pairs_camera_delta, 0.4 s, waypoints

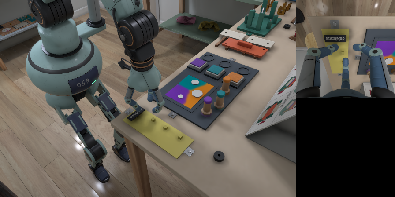R -1 19 706, 9 72 69, 95 -27 15, 43, tips 0 -30 146, 26 15 147, -25 14 146. Base. Camera 541, -9 -72 -69

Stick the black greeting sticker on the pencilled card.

position x=-24 y=+9 z=-7 rotation rx=-0.1 ry=-0.2 rz=+0.2 grip=+1 thumb thumb_x=+0 thumb_y=+0 thumb_z=+0 index index_x=+1 index_y=+0 index_z=+0 middle middle_x=+0 middle_y=+0 middle_z=+0
